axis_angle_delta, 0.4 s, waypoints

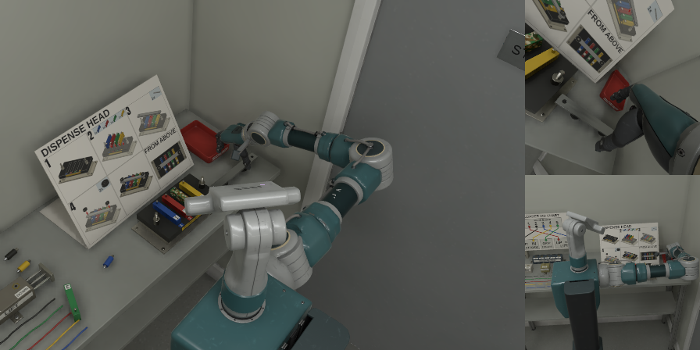R 446 -577 93, -1 -19 -98, 100 -7 1, 90, tips 16 -7 124, 24 97 127, 6 100 125, -10 40 66, -21 39 59. Base. Camera -190 478 1331, 31 -61 -73, -82 -56 12

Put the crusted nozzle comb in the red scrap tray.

position: 0.3 2.9 3.5; rotation: -0.01 -0.07 1.00 13.7; gripper: 5.4; thumb: -0.1 2.1 0.0; index: 0.0 -1.6 -0.1; middle: 0.0 -2.0 0.0; ring: 0.0 0.0 0.0; little: 0.0 0.0 -0.1
base: 0.0 0.0 0.0
